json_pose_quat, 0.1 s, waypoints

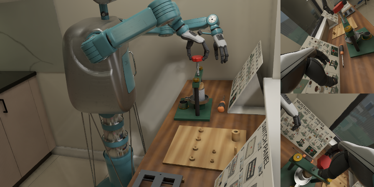R 474 15 289, 0 0 -100, 96 -29 1, 48, tips 15 15 124, 24 77 126, 6 78 125. L 615 233 203, 0 0 -100, -33 94 0, 58, tips 15 -10 125, 24 -83 125, 7 -83 126. Base. Camera 380 -1303 680, -14 91 -39, 99 10 -12
{"right": {"position": [0.474, 0.015, 0.289], "rotation": [0.003, 0.803, 0.595, 0.001], "gripper": 0.048, "thumb": [0.015, 0.015, 0.124], "index": [0.024, 0.077, 0.126], "middle": [0.006, 0.078, 0.125]}, "left": {"position": [0.615, 0.233, 0.203], "rotation": [0.001, 0.169, -0.986, 0.000], "gripper": 0.058, "thumb": [0.015, -0.010, 0.125], "index": [0.024, -0.083, 0.125], "middle": [0.007, -0.083, 0.126]}, "base": [0.000, 0.000, 0.000]}

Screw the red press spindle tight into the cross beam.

{"right": {"position": [0.474, 0.015, 0.287], "rotation": [0.001, 0.806, 0.592, 0.001], "gripper": 0.034, "thumb": [0.016, 0.033, 0.121], "index": [0.023, 0.067, 0.124], "middle": [0.006, 0.068, 0.123]}, "left": {"position": [0.615, 0.232, 0.203], "rotation": [0.002, 0.176, -0.984, 0.000], "gripper": 0.057, "index": [0.024, -0.082, 0.125]}, "base": [0.001, 0.000, 0.000]}
